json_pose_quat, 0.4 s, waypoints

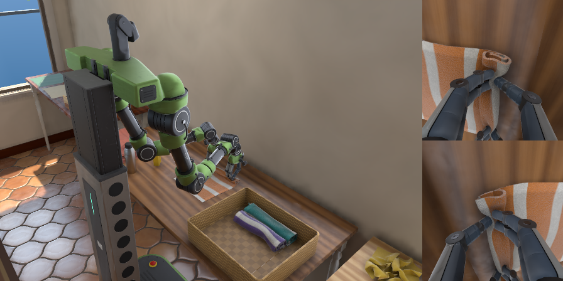R 561 -92 828, -17 0 -99, -99 1 17, 0, tips 0 -9 145, 12 7 147, -12 9 147. L 553 64 828, -16 0 -99, 99 -1 -16, 0, tips 0 11 145, 12 -6 147, -12 -8 146. Base. Camera -574 -1198 1920, 58 66 -48, 75 -66 1
{"right": {"position": [0.561, -0.092, 0.828], "rotation": [0.060, 0.700, -0.709, -0.058], "gripper": 0.000, "thumb": [0.000, -0.009, 0.145], "index": [0.012, 0.007, 0.147], "middle": [-0.012, 0.009, 0.147]}, "left": {"position": [0.553, 0.064, 0.828], "rotation": [0.055, -0.709, -0.700, 0.056], "gripper": 0.000, "thumb": [0.000, 0.011, 0.145], "index": [0.012, -0.006, 0.147], "middle": [-0.012, -0.008, 0.146]}, "base": [0.000, 0.000, 0.000]}

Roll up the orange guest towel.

{"right": {"position": [0.558, -0.092, 0.836], "rotation": [-0.018, 0.702, -0.711, 0.020], "thumb": [0.000, 0.016, 0.131], "index": [0.012, -0.014, 0.136], "middle": [-0.012, -0.011, 0.137]}, "left": {"position": [0.550, 0.064, 0.836], "rotation": [-0.020, -0.711, -0.702, -0.019], "thumb": [0.000, -0.012, 0.133], "index": [0.012, 0.013, 0.137], "middle": [-0.012, 0.010, 0.138]}}
